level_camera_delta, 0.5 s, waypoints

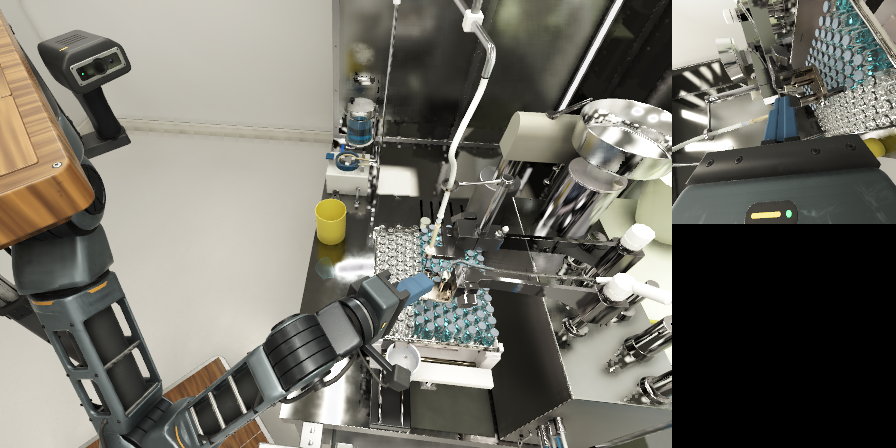R 132 480 291, 78 25 57, -21 97 -15, 0. Camera 1686, 0 76 65, 100 0 0

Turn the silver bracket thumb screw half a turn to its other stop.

R525516523499500499501
